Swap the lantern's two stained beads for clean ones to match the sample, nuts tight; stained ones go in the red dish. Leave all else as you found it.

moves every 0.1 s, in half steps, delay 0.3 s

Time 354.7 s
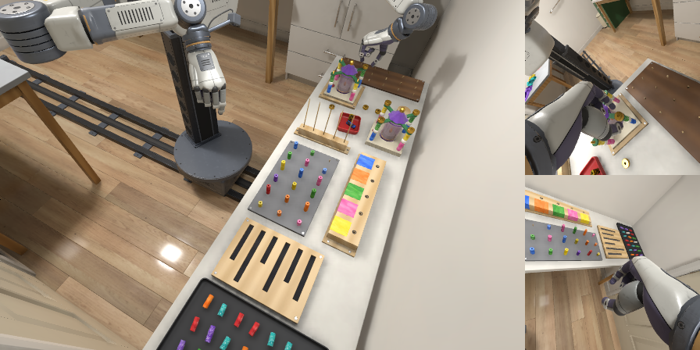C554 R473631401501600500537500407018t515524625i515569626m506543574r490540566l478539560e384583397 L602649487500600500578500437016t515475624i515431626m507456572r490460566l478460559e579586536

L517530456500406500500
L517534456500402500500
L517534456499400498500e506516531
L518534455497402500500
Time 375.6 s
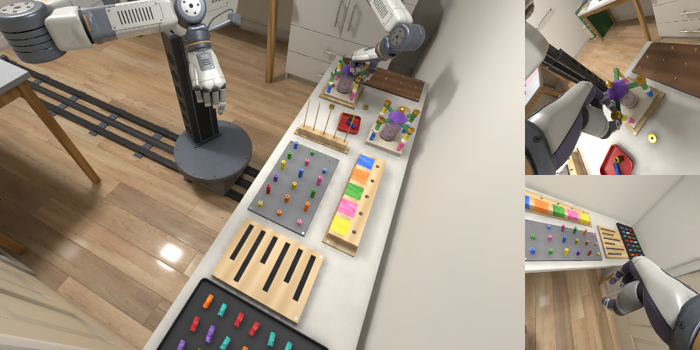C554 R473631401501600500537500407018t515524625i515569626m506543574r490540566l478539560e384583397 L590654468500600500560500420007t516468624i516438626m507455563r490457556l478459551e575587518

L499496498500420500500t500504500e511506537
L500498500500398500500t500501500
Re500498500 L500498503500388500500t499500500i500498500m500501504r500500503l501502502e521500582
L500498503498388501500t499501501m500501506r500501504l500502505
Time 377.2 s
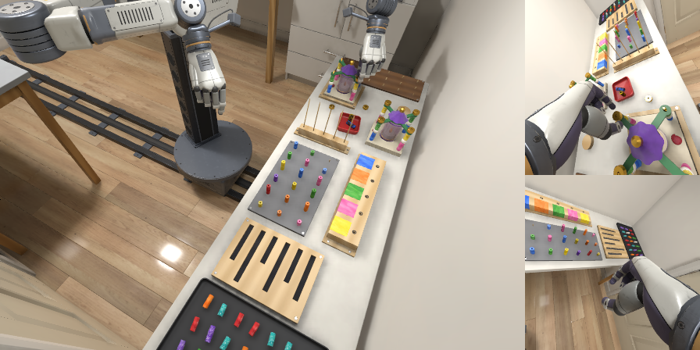C554 R473631401501600500537500407018t515524625i515569626m506543574r490540566l478539560e384583397 L590653468500600500502500600015t516474625i515432626m507455573r490459566l479461559e577582569

L500500500500430500500
L502498499500424500500
L500500497500414500500
L500500497500404500500
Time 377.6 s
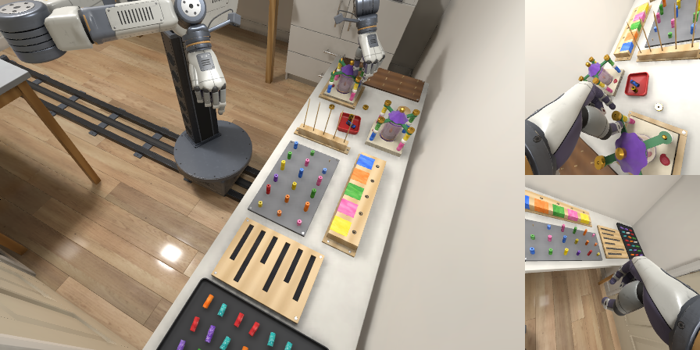C554 R473631401501600500537500407018t515524625i515569626m506543574r490540566l478539560e384583397 L590653468500600501456499590015t516474625i516432626m506456574r490459566l479461560e577581569

L502502499500396500500e511490413
L502502499502390499500
L502502499502386499500e501490388
L499504498502386499500
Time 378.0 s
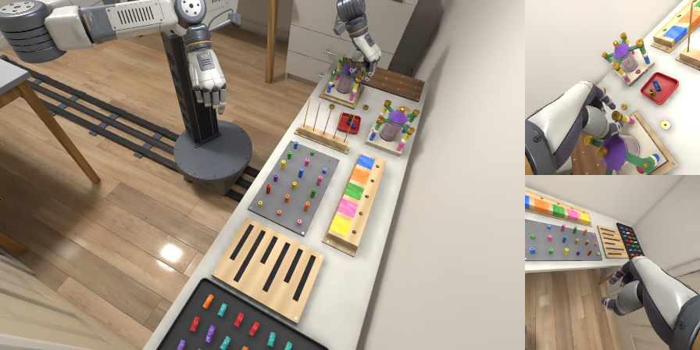C554 R473631401500600500537500407018t515524625i515569626m506543574r490540566l478539560e384583397 L590653468499600500411500546015t516474625i516432626m506457574r490459566l479461560e579580557

L500504500503384500500e491508401
L498504501501390502500
L499502498501408502500e488514433
L499502498501432502500
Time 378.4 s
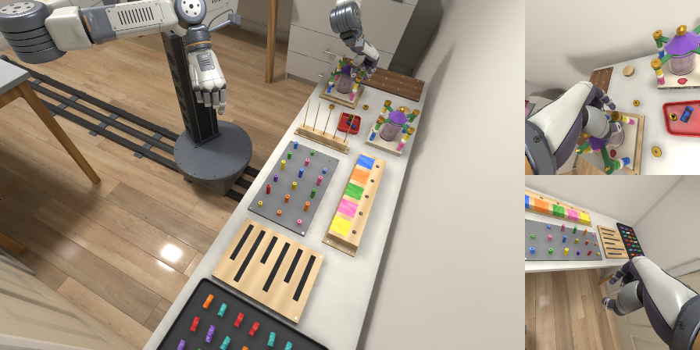C554 R473631401500600500537500407018t515524625i515569626m506543574r490540566l478539560e384583397 L590653468501600499406500467015t516474625i516432626m506457574r490459566l479461560e579580535

L500502500501462502500
hold
hold
Lt499497500i499502500
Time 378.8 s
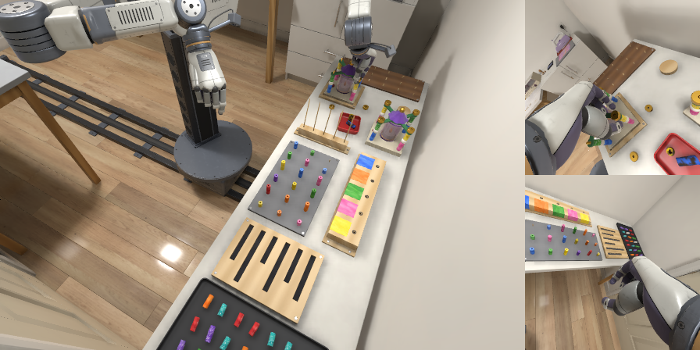C554 R473631401500600500537500407018t515524625i515569626m506543574r490540566l478539560e384583397 L590654467500600500440500420015t516474625i516432626m506457574r490459566l479461560e577583525

Lt500494500i500506500
Lt500494500
L501500502t500495500i501506500
Lt500495498i500506498
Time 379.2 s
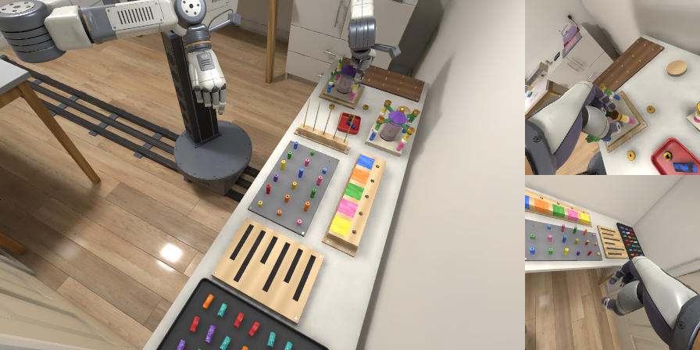C554 R473631401500600500537500407018t515524625i515569626m506543574r490540566l478539560e384583397 L590654468500600500442500418013t515472625i515432626m506457574r490459566l479461560e577583525

Lt501488496i502512496m500500497r500500497l500500498
Lt501482494i502516494
Lm500500497r500500497l501500497
Lt502482494m500500497r500500497
